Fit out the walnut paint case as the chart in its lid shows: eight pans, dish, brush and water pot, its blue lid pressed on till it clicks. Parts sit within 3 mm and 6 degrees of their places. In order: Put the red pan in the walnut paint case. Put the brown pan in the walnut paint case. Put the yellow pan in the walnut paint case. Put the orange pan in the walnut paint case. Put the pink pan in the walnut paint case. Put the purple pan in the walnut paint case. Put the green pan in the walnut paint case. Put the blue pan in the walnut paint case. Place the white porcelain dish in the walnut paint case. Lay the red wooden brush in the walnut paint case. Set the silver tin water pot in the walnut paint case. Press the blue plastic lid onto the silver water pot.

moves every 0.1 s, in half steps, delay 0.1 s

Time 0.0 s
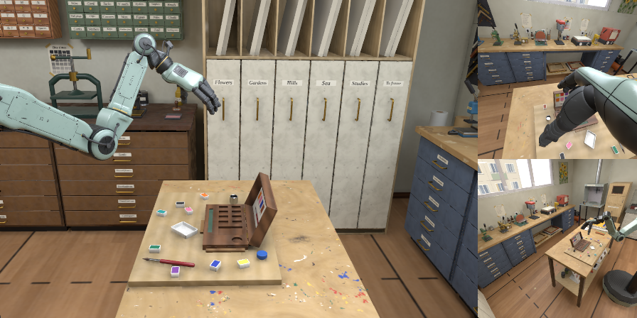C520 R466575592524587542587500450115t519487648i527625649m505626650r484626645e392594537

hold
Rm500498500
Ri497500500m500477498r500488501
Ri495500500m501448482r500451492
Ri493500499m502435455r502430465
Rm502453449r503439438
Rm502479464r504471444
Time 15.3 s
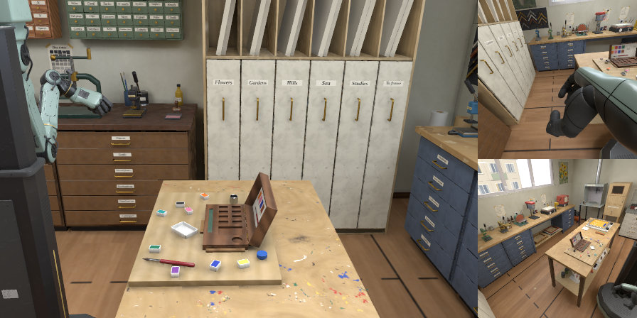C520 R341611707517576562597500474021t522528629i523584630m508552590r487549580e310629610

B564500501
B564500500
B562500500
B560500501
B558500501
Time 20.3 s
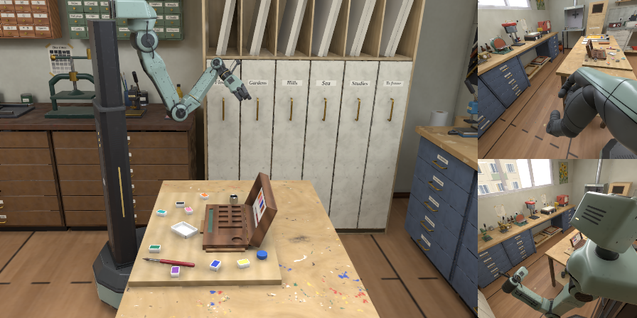C520 R518611780564577506510500401021t522528629i523584630m508552590r487549580e417629776

B540497447
B538497451
B535498456
B532498460
B529498463
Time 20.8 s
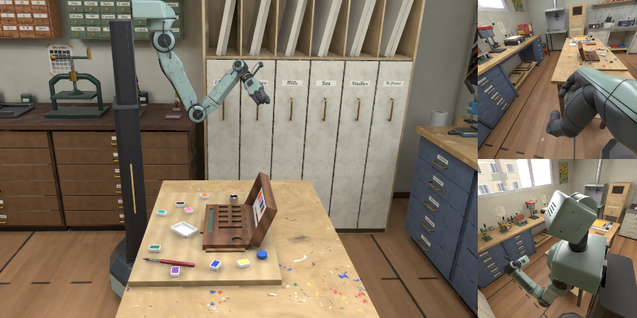C520 R542611756564577494490500400021t522528629i523584630m508552590r487549580e442629772

B526498467
R498500501 B523499473
B520499477
B517499480
B514499483
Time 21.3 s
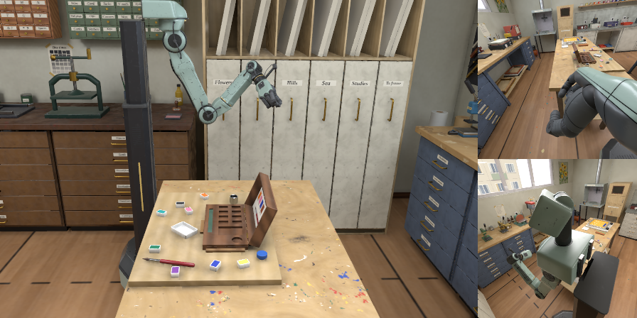C520 R554611739563577485478500403021t522528629i523584630m508552590r487549580e458629768

R498498501 B510499488
B506499492
B503499495
hold
hold
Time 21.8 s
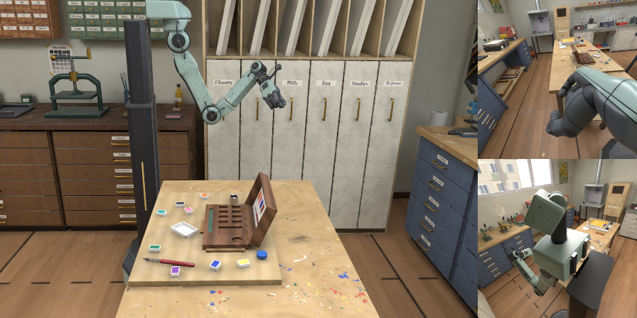C520 R557611735562577484475500403021t522528629i523584630m508552590r487549580e463629766

R500500500
hold
hold
hold
R500500500
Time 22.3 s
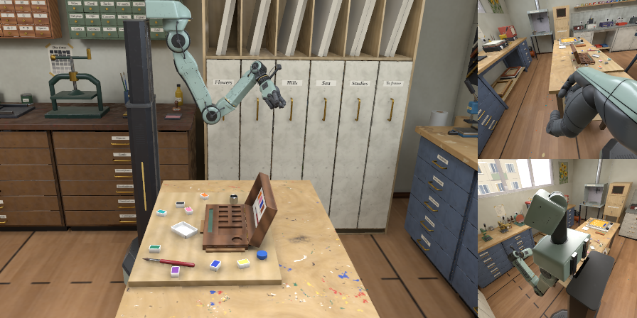C520 R557611734562576483474500403021t522528629i523584630m508552590r487549580e463629766

hold
hold
B501500500
B504500500
B509500500
B515500502
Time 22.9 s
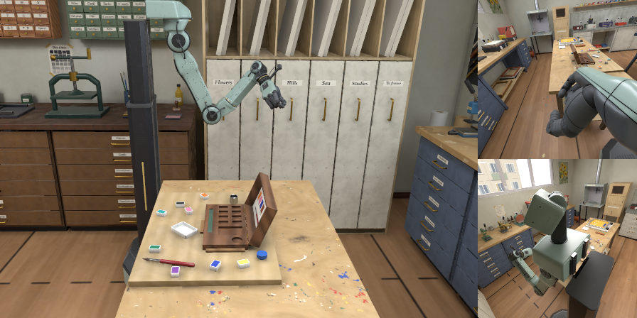C520 R558611733562576483474500404021t522528629i523584630m508552590r487549580e464629765

B522500504
B528500505
B534501506
B539501507
B544501505
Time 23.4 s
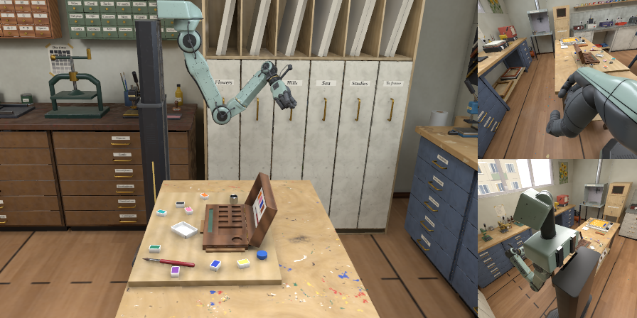C520 R572611733562576482473500404021t522528629i523584630m508552590r487549580e477629766

B548501503
B552501502
B555501502
B558502501
B561502500
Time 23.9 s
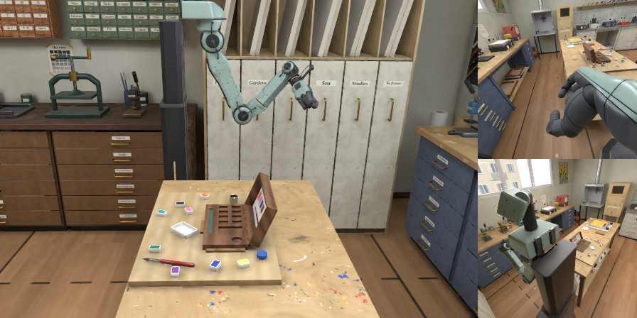C520 R601611735562576482473500404021t522528629i523584630m508552590r487549580e505629768

B562501497
B563501495
B564501496
B563501496
B562501495
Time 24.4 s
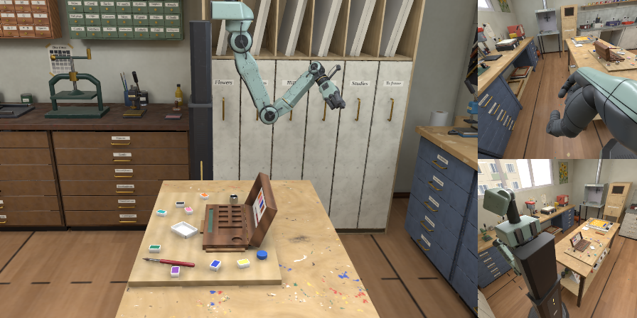C520 R636611737562576482472500404021t522528629i523584630m508552590r487549580e540629770

B560501495
B559501494
B556500494
B552500495
B548500498
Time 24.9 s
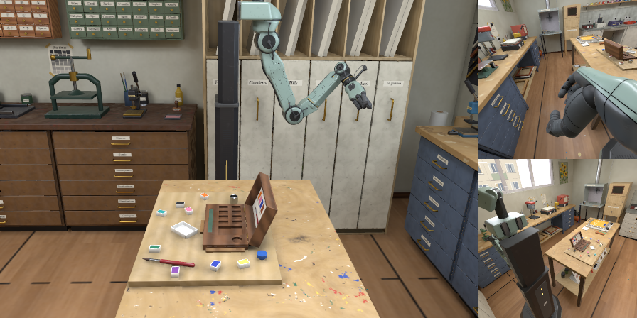C520 R668611736561577481471500404021t522528629i523584630m508552590r487549580e573629771

B544501498
B539500498
B534500496
B528500498
B522500499
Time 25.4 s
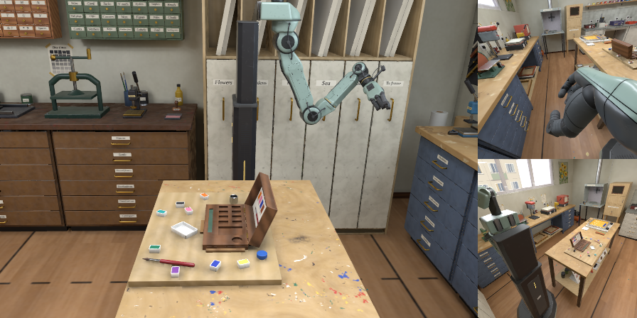C520 R690611736561577481470500405021t522528629i523584630m508552590r487549580e597629772

B516500499
B510500500
B505500500
B503500499
B506500495
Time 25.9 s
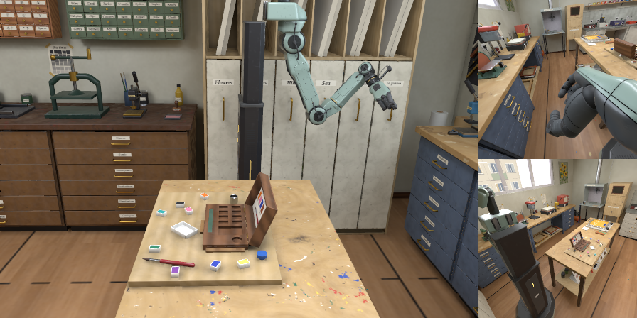C520 R697611736561577480469500405021t522528629i523584630m508552590r487549580e605629772

B511500489
B516500483
B520500478
B524500473
R499500498 B529500468
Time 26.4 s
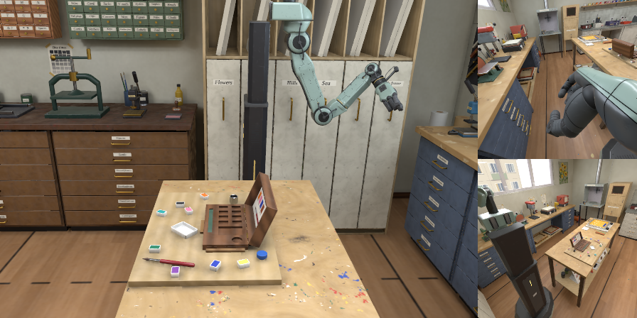C520 R703611728560576477464500407021t522528629i523584630m508552590r487549580e612629769

B533499463
B537499458
B541499456
R501500497 B544498452
B547498447
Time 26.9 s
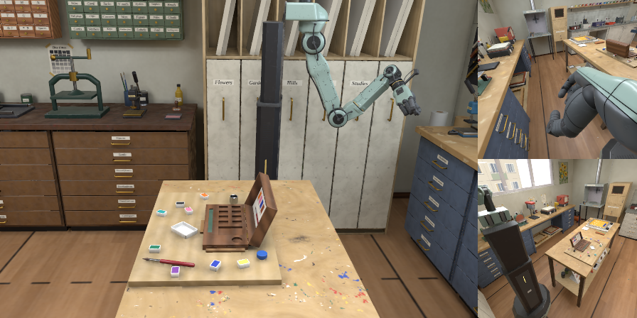C520 R715611704556576468451500413021t522528629i523584630m508552590r487549580e630629759

B551497446
B554497442
B556497440
B559497438
B561496436
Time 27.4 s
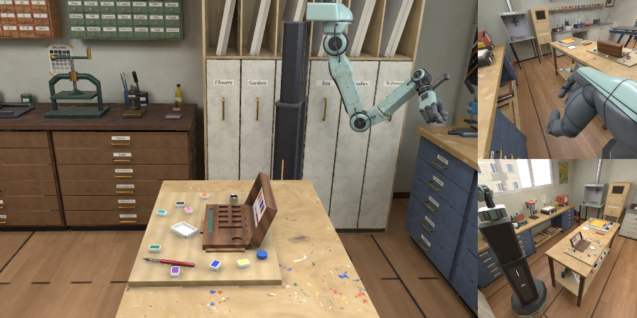C520 R727611667548576457433500426021t522528629i523584630m508552590r487549580e655629740

B562496434
B563496433
B564495432
B565495431
B566495434
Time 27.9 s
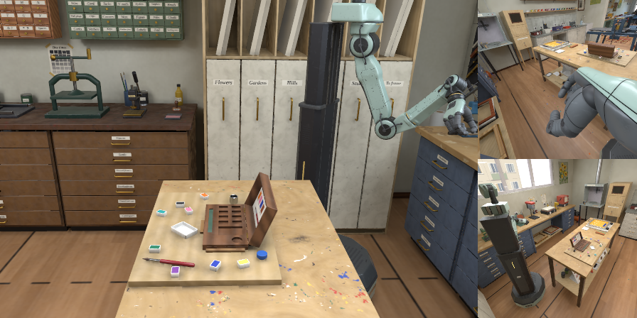C520 R729611620534576446416500446021t522528629i523584630m508552590r487549580e679629709

B566496434
B565496433
R497500499 B565495432
B564495433
B562496437
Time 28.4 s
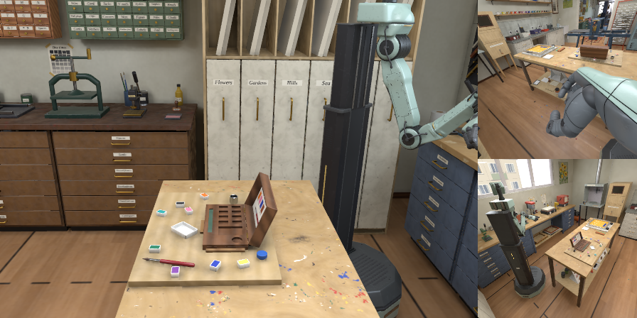C520 R719611573519576438405500470021t522528629i523584630m508552590r487549580e695629672

B561496439
B559496439
B557496441
B554496445
B551497448
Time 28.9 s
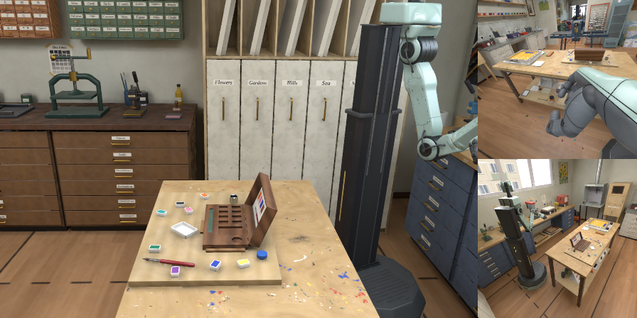C520 R700611534504577436400500494021t522528629i523584630m508552590r487549580e701629636

B548497451
R501498502 B545497453
B542497457
B538498462
B534498467
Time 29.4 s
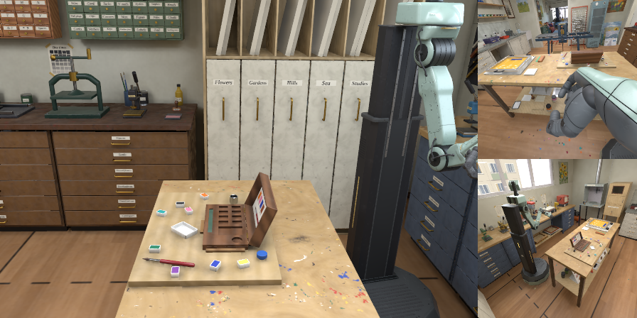C520 R679611507491577436401500513021t522528629i523584630m508552590r487549580e699629606

B530498471
R502498504 B526498476
B521499483
B517499487
B513499489
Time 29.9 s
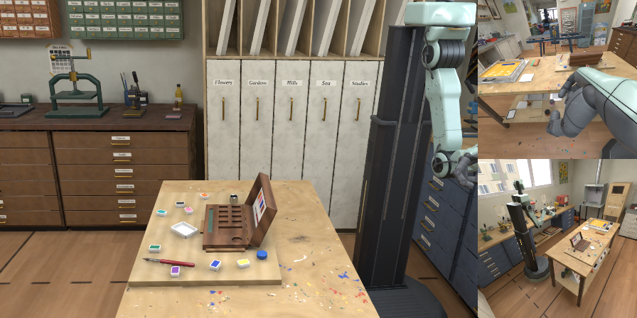C520 R665611494485577438403500524021t522528629i523584630m508552590r487549580e695629589

B508499493
R501500502
hold
hold
hold
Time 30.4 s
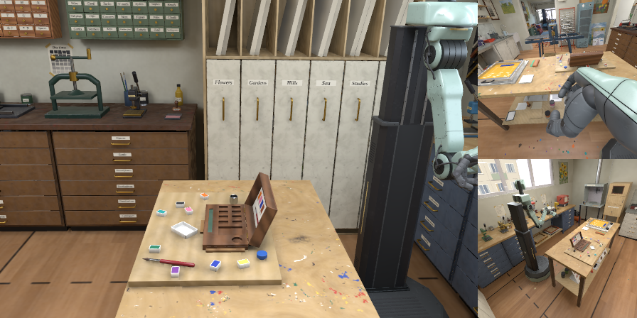C520 R664611492484576438403500525021t522528629i523584630m508552590r487549580e694629585

hold
hold
hold
hold
hold
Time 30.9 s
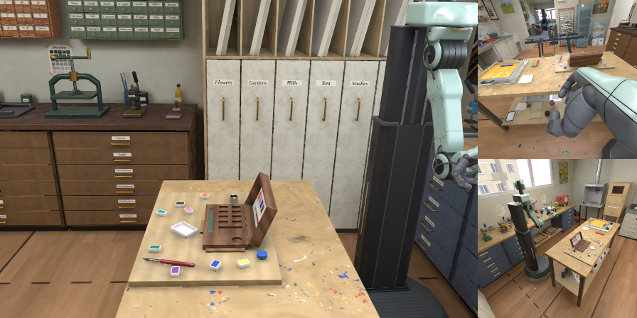C520 R663611492483576438403500525021t522528629i523584630m508552590r487549580e694629585

hold
R496502502t500501500i500499500 B500500500
R487504506500502500500t500504500i500496500
R470508515500508500500t500503499i500497499m500500499r500500499
R451514522500514500500t501509497i501492497m500500497r500500497
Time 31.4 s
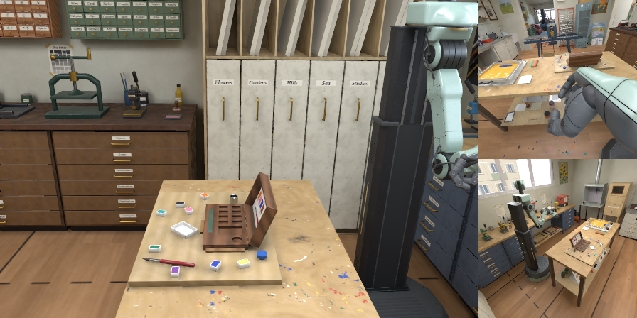C520 R661612493483576438404500527018t522530629i523582630m508552590r487549580e693629586

R433522531502518499500t500501500i500498500m500500501r499500500
R420530537502520499500t501500500i500498500m500500501r500500501
R415534540500522500500t501505499i501493498m500500498r500500499
R411536542501524502500t500500501i500501501m500500501r500500501
R413534541501524502500m500500501
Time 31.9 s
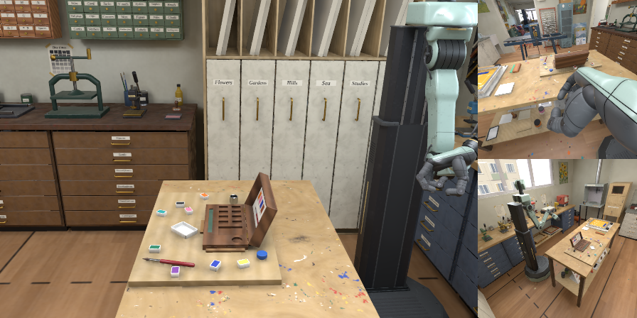C520 R640620503472577443410500544008t523536627i524575628m508552588r487549578e688631592

R413536541502522499500
R412536539502522499500
R410536540501524502500
R413538541501524502500
R413536541502524499500
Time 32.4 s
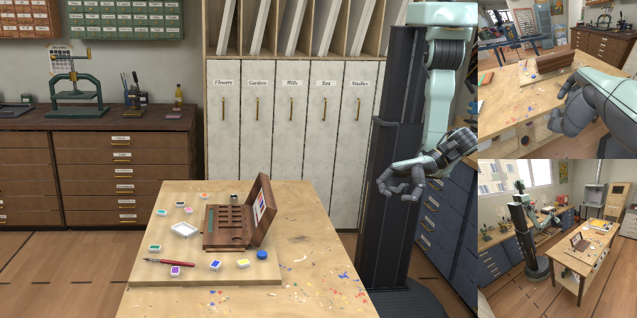C520 R614630515461578451422500562013t523534629i523579630m508552590r486549580e682633597

R413536541502524499500
R412536539501524502500
R412536539501524502500
R412534539502522499500
R413534541502522499500
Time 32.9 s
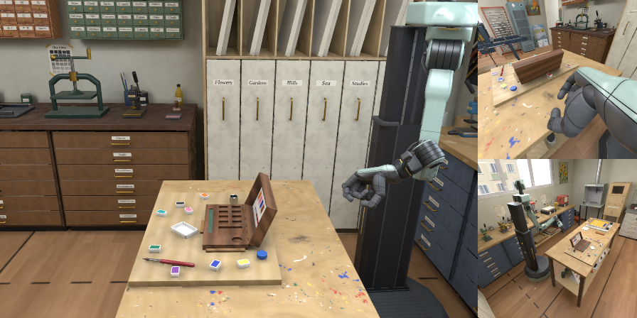C520 R590640527452578461437500578013t523534629i523579630m508552590r486549580e676632598

R412536539501524502500
R412536539501524502500
R412534539500522500500
R412536539502522499500
R412536539502524499500
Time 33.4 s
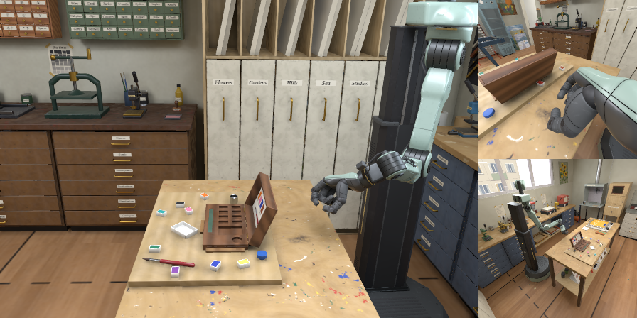C520 R565650539445579472455500589013t523534629i523579630m508552590r486549580e666630594

R412534539500524500500
R411534537500522500500
R411532537500522500500
R416528537500522500500
R430522530502518499500
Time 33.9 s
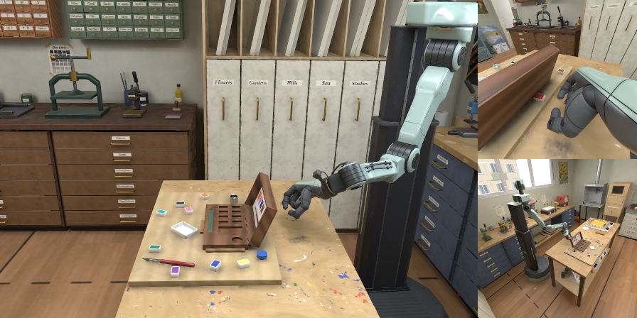C520 R540660550441579485476500597013t522534629i523579630m508552590r486549580e650622588

R449516523502512499500
R470508512500508500500
R487502506
hold
hold
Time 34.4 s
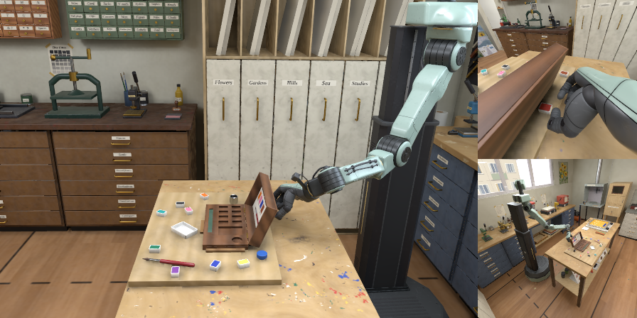C520 R530664555441580491485500599013t522534629i523579630m508552590r486549580e639615584

R499500498
hold
hold
R492504497
R484508495
R473514495500498500500
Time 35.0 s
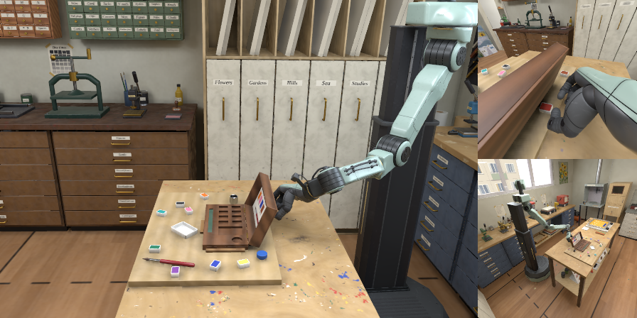C520 R529664555441580491485500599013t522534629i523579630m508552590r486549580e638614584

R468520494
R471518494
R479512499t500502500i500498500
R491506500t500505500i501495500
R497504499
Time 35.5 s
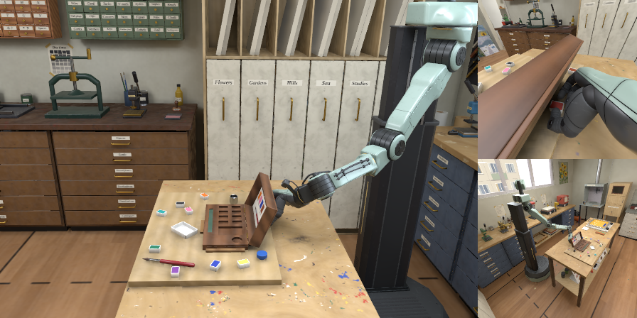C520 R522669554441580490484500599013t523534629i523579631m508552590r486549580e631607580

Ri501495500
Ri500497500
Rt500497500i499500500
Rt500499499i500498499m500500499r500500499
Rt500502498i500496498m500500496r500500496
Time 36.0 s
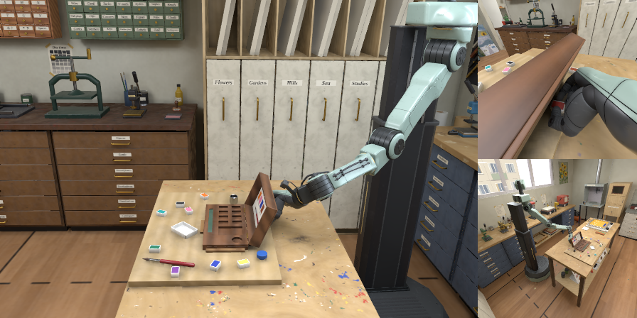C520 R521669554441580490484500599007t522537629i524574631m508552590r486549580e630606580

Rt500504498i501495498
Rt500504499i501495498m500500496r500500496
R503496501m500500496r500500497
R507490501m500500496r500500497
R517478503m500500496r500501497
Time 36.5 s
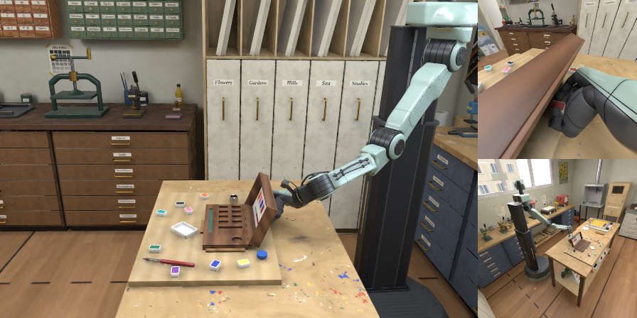C520 R522669554441580490484500599007t522537629i524572630m508552584r486549574e631607580

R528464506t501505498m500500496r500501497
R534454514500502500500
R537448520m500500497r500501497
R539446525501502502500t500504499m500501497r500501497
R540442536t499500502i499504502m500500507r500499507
